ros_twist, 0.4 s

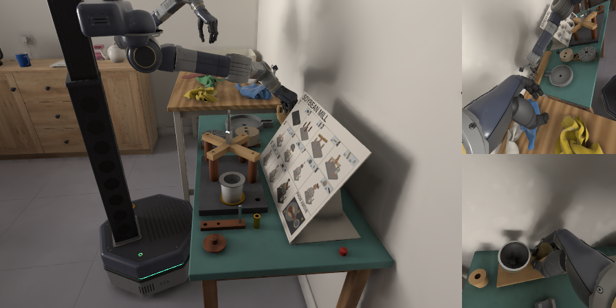R 718 -130 811, 24 14 -96, 64 -76 5, 6, tips 15 35 124, 24 55 125, 6 58 125, -10 40 64, -22 39 58. L 441 207 1100, 0 0 -100, -45 89 0, 40, tips 15 -19 124, 24 -74 125, 7 -74 125, -10 -40 66, -21 -39 60. Base. Camera -42 -1138 1301, 35 78 -51, 91 -41 -1

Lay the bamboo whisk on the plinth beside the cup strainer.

right_twist: {linear: {x: 0.001, y: -0.001, z: 0.079}, angular: {x: 0.00, y: 0.00, z: 0.00}}
right_gripper: {position: 0.000}
right_thumb: {thumb_x: 0.000, thumb_y: -0.007, thumb_z: 0.003}
right_index: {index_x: 0.000, index_y: 0.003, index_z: 0.001}
right_middle: {middle_x: 0.001, middle_y: 0.001, middle_z: 0.002}
right_ring: {ring_x: 0.000, ring_y: 0.000, ring_z: -0.007}
right_little: {little_x: 0.002, little_y: 0.003, little_z: -0.004}
left_twist: {linear: {x: 0.000, y: 0.000, z: 0.000}, angular: {x: 0.00, y: 0.00, z: 0.00}}
left_gripper: {position: 0.040}
left_thumb: {thumb_x: 0.000, thumb_y: 0.000, thumb_z: 0.000}
left_index: {index_x: 0.000, index_y: 0.000, index_z: 0.000}
left_middle: {middle_x: 0.000, middle_y: 0.000, middle_z: 0.000}
left_ring: {ring_x: 0.000, ring_y: 0.000, ring_z: 0.000}
left_little: {little_x: 0.000, little_y: 0.000, little_z: 0.000}
cmd_vel: {linear: {x: 0.000, y: 0.000}, angular: {z: 0.000}}
